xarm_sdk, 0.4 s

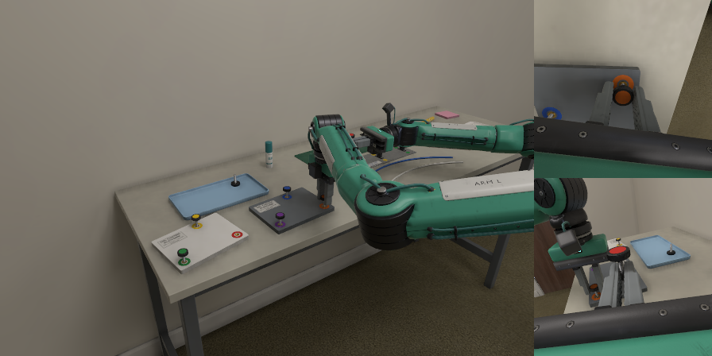R 750 244 147, 17 99 -1, 99 -17 0, 5. L 682 389 40, 0 0 -100, -100 10 0, 24. Camera -41 1001 590, 77 -45 -46, -52 -85 -3
right.set_servo_cartesian([750.0, 244.3, 146.9, 167.7, -89.5, 92.7])
right.set_gripper_position(36)
left.set_servo_cartesian([682.2, 388.6, 39.6, 179.8, 0.0, -95.5])
left.set_gripper_position(188)

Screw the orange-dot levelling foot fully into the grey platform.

right.set_servo_cartesian([749.9, 244.3, 147.0, 167.5, -89.5, 92.9])
right.set_gripper_position(34)
left.set_servo_cartesian([682.4, 388.5, 40.2, 179.7, -0.2, -96.8])
left.set_gripper_position(154)
